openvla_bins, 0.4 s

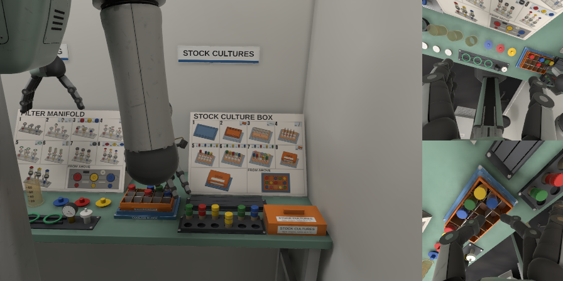R -153 136 960, -1 95 31, 70 23 -68, 26, tips 0 -22 145, 23 99 133, 0 21 147, -23 98 133. L -466 -105 915, -1 95 31, 98 -5 18, 126, tips 0 76 145, 23 -74 147, 0 -74 147, -23 -74 147. Base. Camera 529, 1 -95 -32

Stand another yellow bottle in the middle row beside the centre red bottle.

198 137 106 129 129 130 53 128 128 128 128 129 128 128 128 128 128 129 128 128 128 128 128 128 128 255 128 128 128 128 128 128 128 128 128 128 128 128 128 128 128
